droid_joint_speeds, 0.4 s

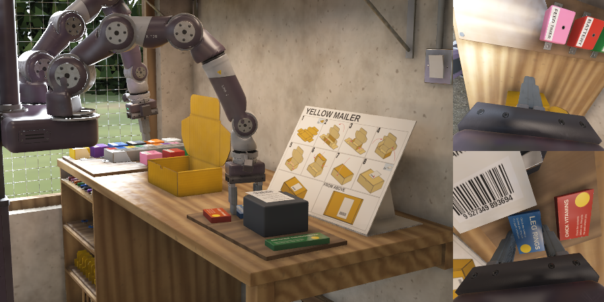R joints 28 50 27 78 0 25 -104, 448 -392 875, 1 0 -100, -97 24 -1, 54. L joints 7 38 -1 127 0 7 -97, 423 234 982, 15 2 -99, 99 0 15, 0. Torso joints 802. Base. Camera -375 -1799 1316, 47 86 -17, 88 -48 0

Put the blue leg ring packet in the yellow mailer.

[-0.24, -0.38, 0.08, 0.33, -0.01, -0.06, 0.66, 0.44, 0.00, 0.00, 0.00, 0.00, 0.00, 0.00, 0.00, 1.00, 0.000, 0.000, 0.000, 0.000]
